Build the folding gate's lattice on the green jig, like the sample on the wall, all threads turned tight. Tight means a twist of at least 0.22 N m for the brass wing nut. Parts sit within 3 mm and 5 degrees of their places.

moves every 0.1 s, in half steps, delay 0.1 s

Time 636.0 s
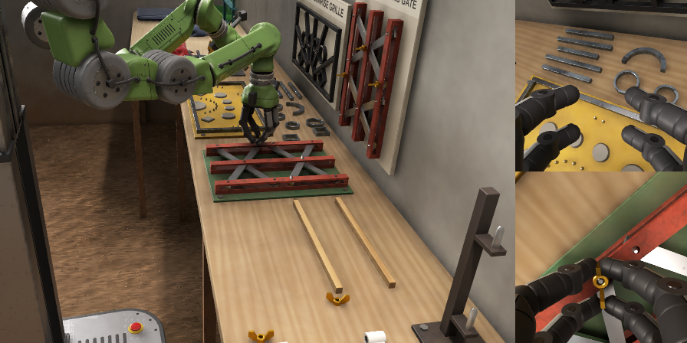C528 R506636558500600500583500445000t518491646i518506646m482508647r482494646e456579500 L493602628547564560556531423036t518526647i518474647m482474647r482526646e403599561

R499498497500610500500m500463475
R499498497500610500500m500464475r500534476
R501498498500610500500
R501498498500610500500
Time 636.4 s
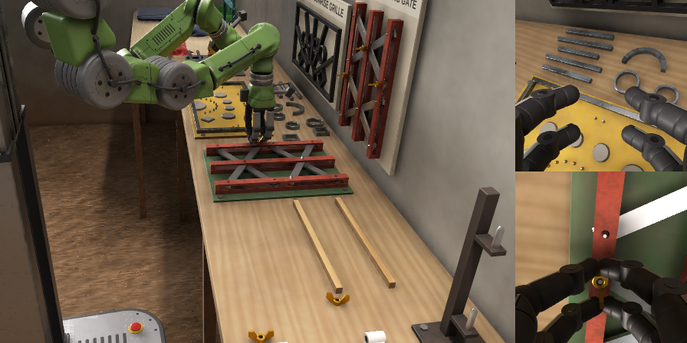C528 R506636558500600500512500401000t518492646i518505646m482507646r482494646e456583500 L493602628547564560556531423036t518526647i518474647m482474647r482526646e403599561

R501498498500610500500
R501498496500610500500
R501498496500612500500
R499498496500612500500
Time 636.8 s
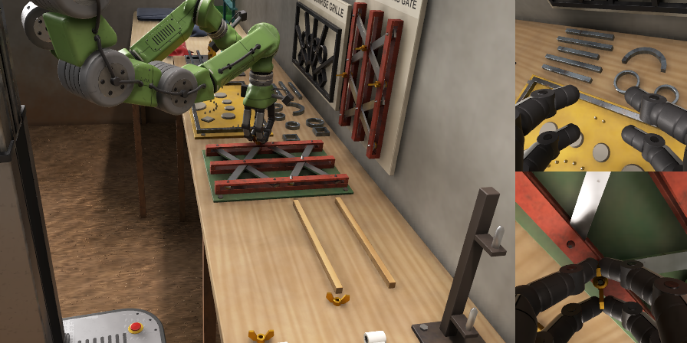C528 R506636558500600500447500415000t518492646i518505646m482507646r482494646e456585500 L493602628547564560556531423036t518526647i518474647m482474647r482526646e403599561

R499496496500610500500
R499496496500610500500
R500498494500610500500
R500496494500612500500
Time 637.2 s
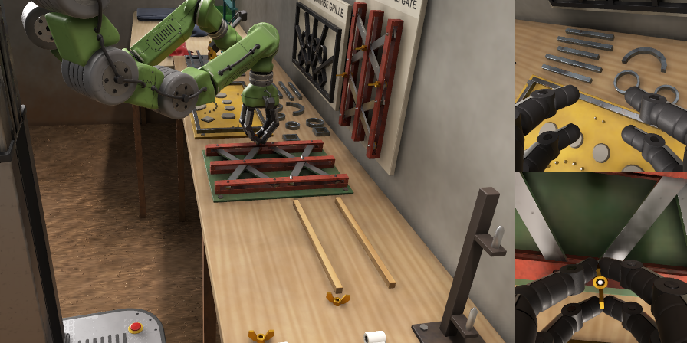C528 R506636559500600500403500477000t518492646i518505646m482507646r482494646e456588500 L493602629547564560556531423036t518526647i518474647m482474647r482526646e403599561

R500496494500612500500
R498498493500610500500
R498496493500610500500i500464474
R498496493500610500500
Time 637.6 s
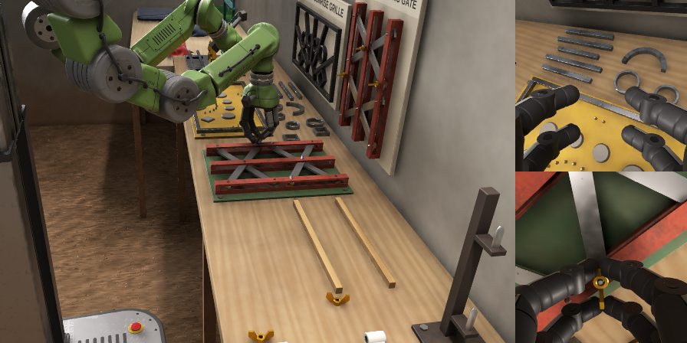C528 R506636559500600500420500560000t518492646i518505646m482507646r482494646e457590501 L493602629547564560556531423036t518526647i518474647m482474647r482526646e403599561

R498496495500610500500
R498496495500604500500
R496496494500594500500
R496496494500582500500
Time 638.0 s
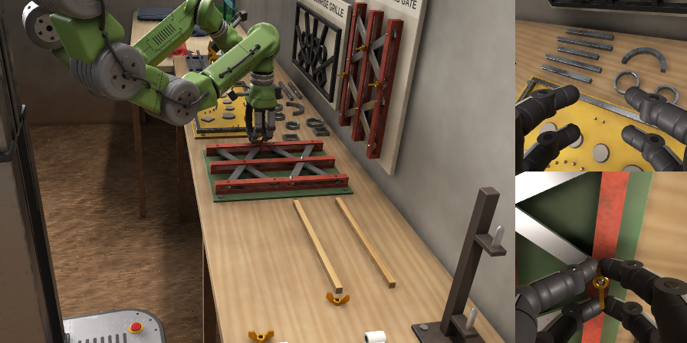C528 R506636559500600500473500596000t518492646i518505646m482507646r482494646e457591501 L493602628547564560556531423036t518526647i518474647m482474647r482526646e403599561

R496496494500570500500
R496496494500558500500
R496496494500546500500
R495496496500528500500
